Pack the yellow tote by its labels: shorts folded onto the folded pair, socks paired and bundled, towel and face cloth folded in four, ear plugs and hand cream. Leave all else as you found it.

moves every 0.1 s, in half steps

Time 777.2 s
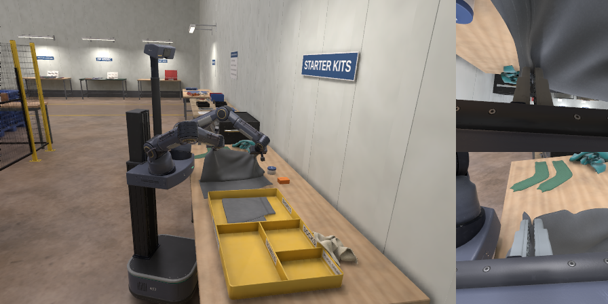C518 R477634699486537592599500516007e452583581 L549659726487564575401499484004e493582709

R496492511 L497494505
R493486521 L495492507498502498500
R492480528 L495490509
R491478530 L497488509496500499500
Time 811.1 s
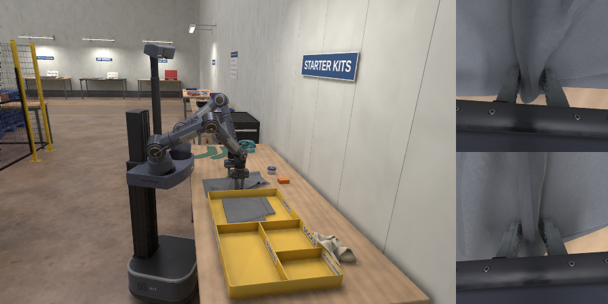C518 R520696667500600501598500522030e475582632 L510696712500600500402500479031e487565734

R496504499498500500503 L494506501
R496504499498500500495 L494506501500500502492
hold
R496504499500500502490 L496506503
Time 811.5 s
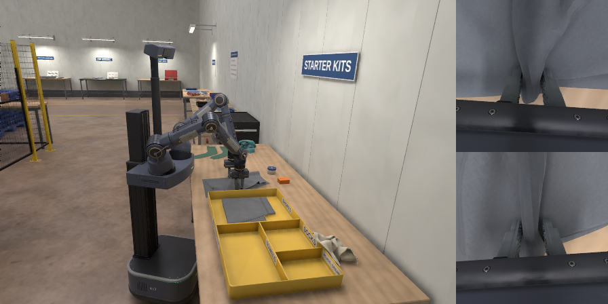C518 R520696667500600500598500522024e475582633 L510696712500600500402500478025e487565734

hold
R496504499500502500503
R496504499500502500495 L494506503500500500493
hold
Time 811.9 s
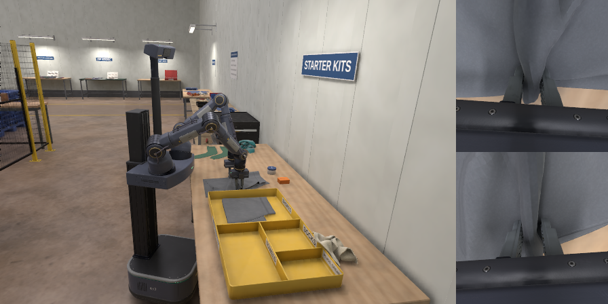C518 R520696667500600501598500521024e475582633 L510696712500600499402500478021e487565734

L494506503502500502490
L494506503502500502490
R496504499500500500490 L494506501500500502506
hold
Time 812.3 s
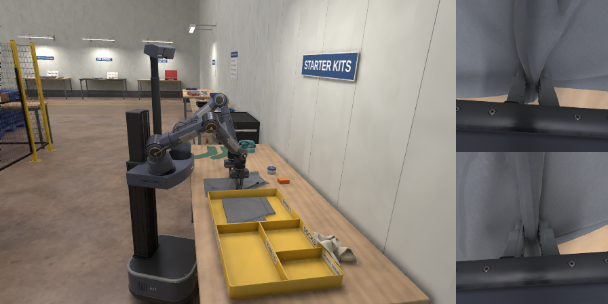C518 R520696667500600501598500521018e475582633 L510696712500600499402500478014e487565734

R496504499500500500503 L494506503
hold
hold
R498498500500500500500 L498500500500500500500
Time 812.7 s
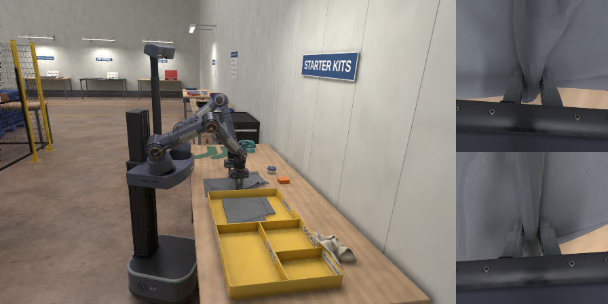C518 R520696667501600501598499521021e475582633 L510696712500600499402500478021e487565734

hold
L498500500500500500497
L498500500500500500490
L498500500500500500497
R498500498500500500490 L498500500500500500490
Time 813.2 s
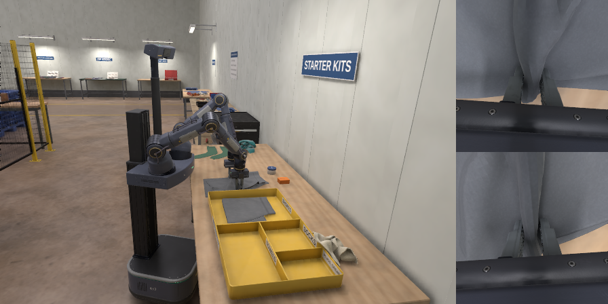C518 R520696667500600501598499521021e475582633 L510696712500600499402500478018e487565734

R498502498500500500490 L498502500500500500491
R498502500500500500490 L496504501500500500493
L498502500500500500491
R498502500500500500491 L498502500502500500491
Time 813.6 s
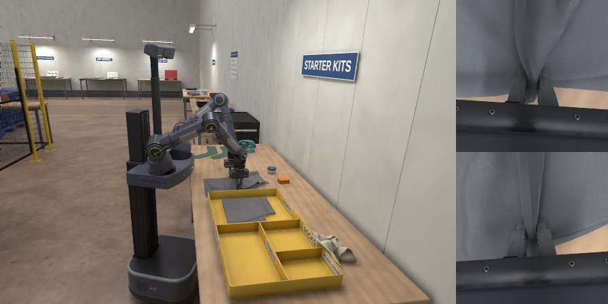C518 R520696667500600501598499521012e475582633 L510696712500600499402500478009e487565734

R500502498500500500494 L496504501502500500495
R500502498500500500494 L496504501500500500495
R498502500500500500494 L498502502500500502495
R498502500500500500495
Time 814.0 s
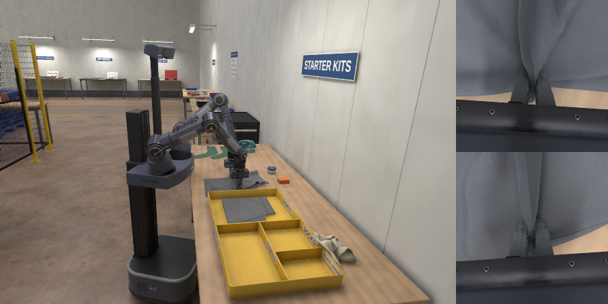C518 R520696667500600501598500521008e475582633 L510696712500600499402500478009e487565734

hold
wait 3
R498496498 L496498503
R498490498 L496492503
R498480498 L498482500500502500500
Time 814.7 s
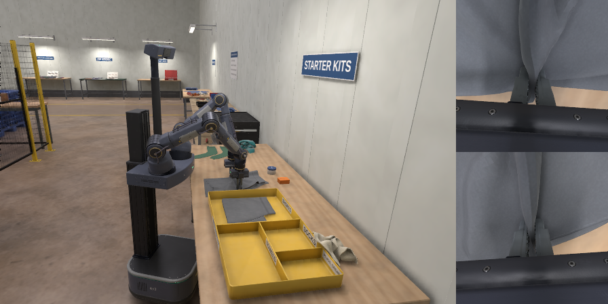C518 R520695667500600501598500521008e475582632 L510695712500600499402500478009e487565734

R498470498 L498470500
R498466500500502498500 L498466500
R498464500 L498464500
R496464499 L498466500
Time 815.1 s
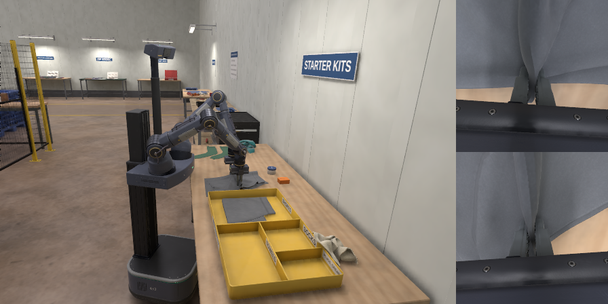C518 R520688667501600501598499520008e473577631 L510688712500600499402500479008e483560738

R496462499 L498464500502502500500
R498464498 L500464500
R498464498498502502500 L500464500500502500500
R496464499 L500464500
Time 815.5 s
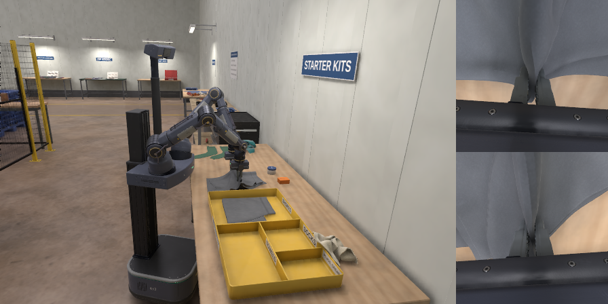C518 R520681666500600500598500520008e470573630 L510681712500600500402500480008e478556740

R496464499 L498464500
R495464497 L498464500
R497464496 L500464500502502500500
R498464498500502500500 L500466500
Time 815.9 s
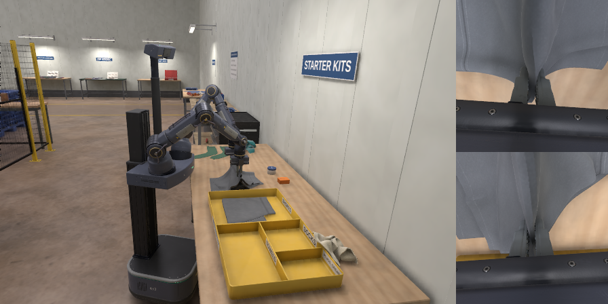C518 R519673666500600500598500520008e467569629 L511673712500600500402500481008e473552743

R498468498 L498468500
R498476498 L498476500
R498484498 L498484500500502500500
hold
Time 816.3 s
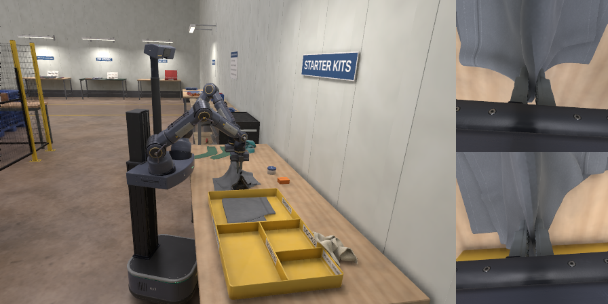C518 R519668666500600500598500519008e465566628 L511668712500600500402500481008e470550745

R498496498
hold
hold
hold
R498494498 L498494500
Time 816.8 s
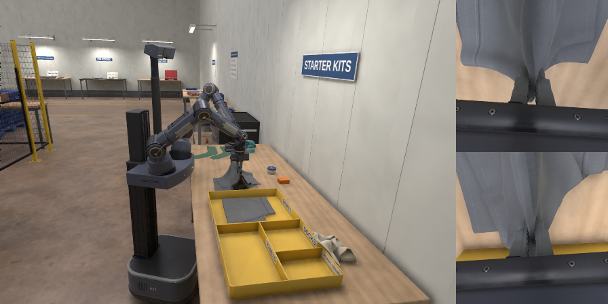C518 R519667666500600500598500519008e465566628 L511668712500600500402500481008e470550745

R498488498 L498486498
R498478498 L498474498
R496470499498502500500 L498466500500502500500
R496460499 L498454500
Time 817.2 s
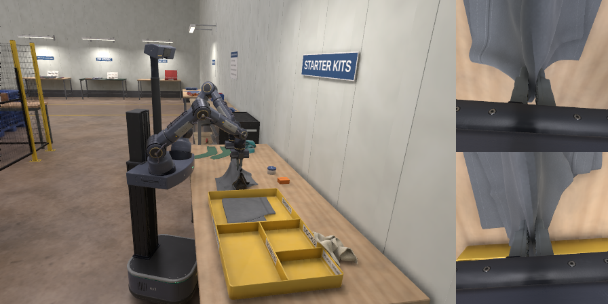C518 R519663666500600500598500518008e463564628 L511663712500600500402500482008e467549746

R495452497500504500500 L500446498500504500500
R495448497 L501442496
R497448494500504500500 L501442496500504500500
R499450494 L501442496500504500500
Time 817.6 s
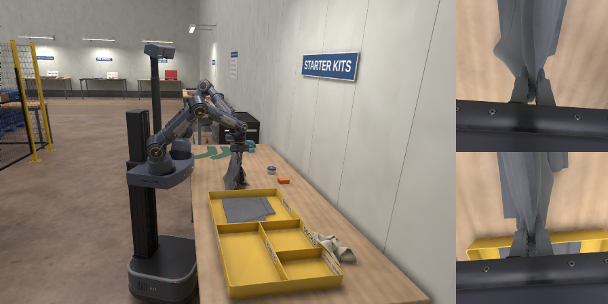C518 R519651665500600500599500515008e459560627 L511649712500600500401500485008e461545749

R499450494500502500500 L501446494502504500500
R497456494498504500500 L503452493502504500500
R499456492 L505456493500504500500
R499460492500502500500 L505458493500504500500
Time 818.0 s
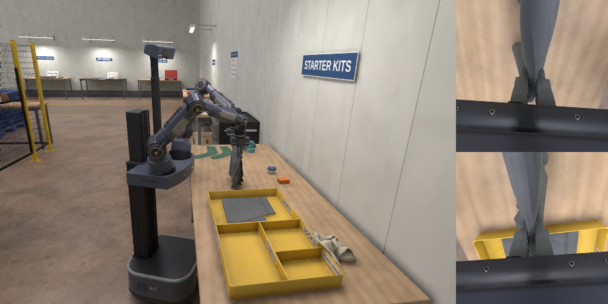C518 R519642664500600500599500513008e456557626 L513639710500600500401500488008e457544751

R499460492500504500500 L505462491500506500500
R498464490500508500500 L506466489500510500500
R500466488500510500500 L512466486500512500500
R503468483500510500500 L515468481500510500500
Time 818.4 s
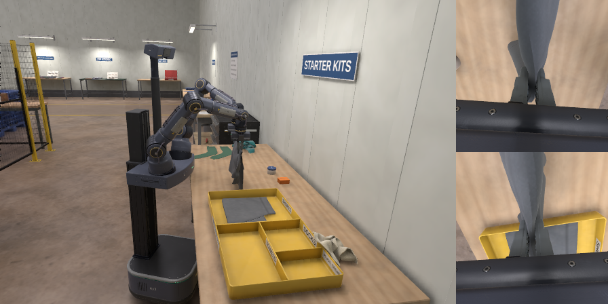C518 R519634662500600500600500508008e453555625 L515632708500600500400500495008e456543750

R505468479500512500500 L519470477500510500500
R506470475498514500500 L522470472500512500500
R509470470498512500500 L525470470500512500500
R511470466500512500500 L529472465500512500500
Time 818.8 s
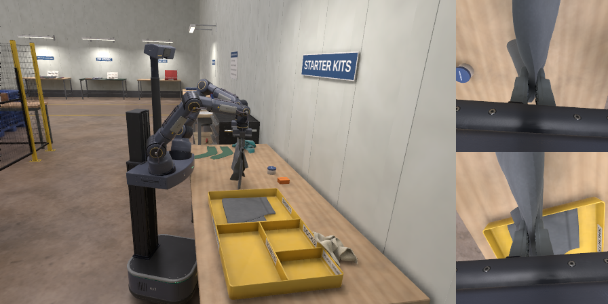C518 R522628656500600500600500498008e452554624 L521625701500600500400500504008e460545747

R512472464500512500500 L532474462500510500500
R514474459500512500500 L534476460500510498500
R515474457500512500500 L536478458500512498500
R517476455500512500500 L537480455500512500500
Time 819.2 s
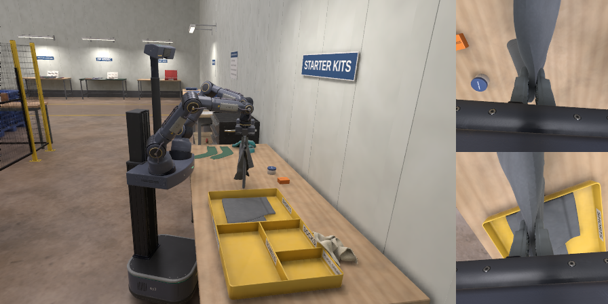C518 R525622647500600500599500489008e451554622 L529621692500600500401500512008e467548741

R519478452500512500500 L541482453500510500500
R518482450500512500500 L543486453500510500500
R518484450498512498500 L539488455500510500500
R514486459498510498500 L532492462500510498500
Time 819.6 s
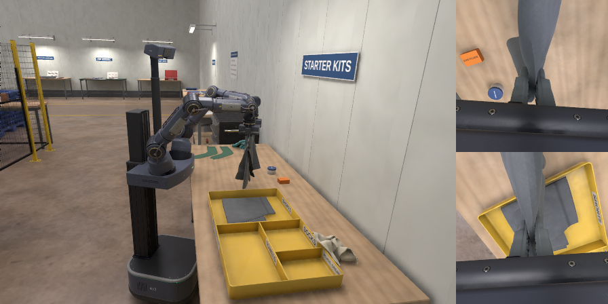C518 R530619636500600500598500480008e453556619 L538618682499600500402499520008e476554731

R511490470500508500500 L526494472500508498500
R507492479 L517494481
R502496488 L511496490
R499496494 L504498497
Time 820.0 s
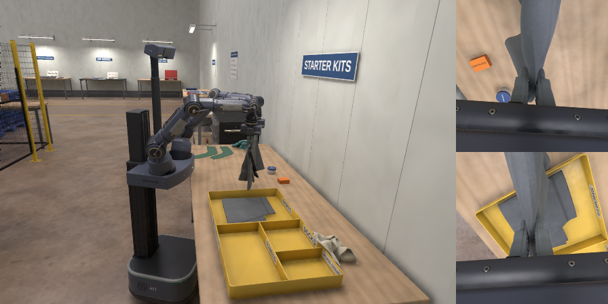C518 R532618632500600500598500478008e454557618 L542617678500600500402500522008e480558726

R498498498498502500500
L496498503500502500500
hold
hold
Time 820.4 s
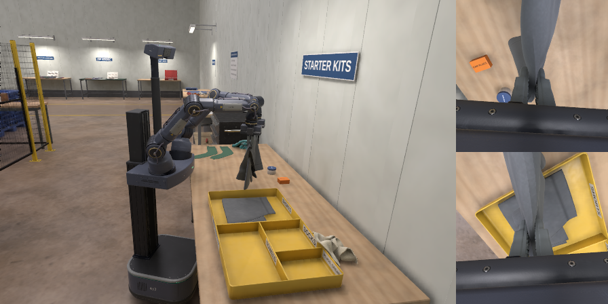C518 R532618632499600500597500477008e454557618 L542617678500600500403500523008e480558726

hold
hold
B501495502
B501487507
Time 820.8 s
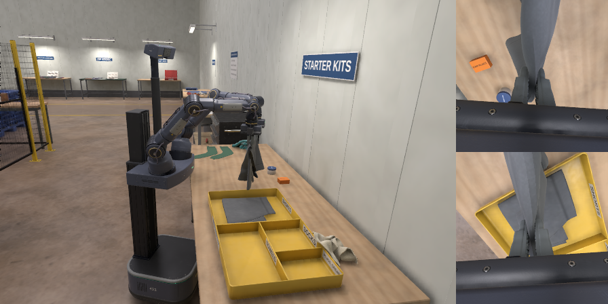C518 R532617632499600499597500478008e454557618 L542617678500600500403500522008e480558725

B502478512
B504469516
L497498496 B505460520
B506454523
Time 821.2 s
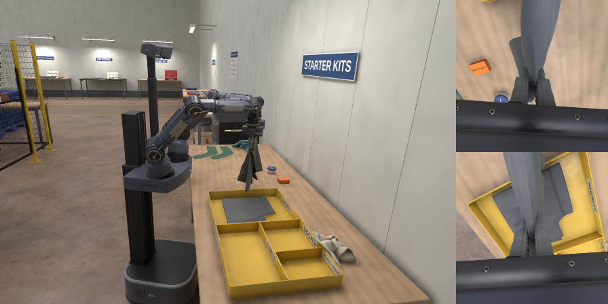C518 R533618625500600500598500482008e456557607 L541618671500600500402500518008e477558716

B507447527
B507443529
B508439532
B509435533
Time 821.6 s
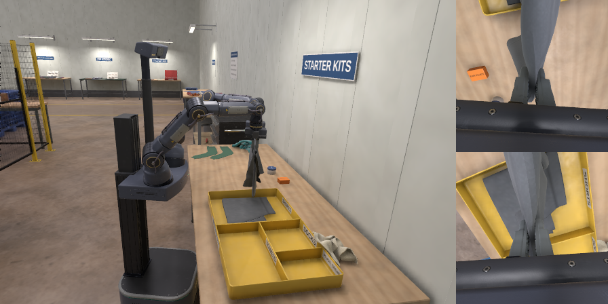C518 R536618612500600500600500491008e461557588 L540617659500600500400500509008e472558698

B509432535
L497498496502500500500 B509433535
B509433534
B509436532
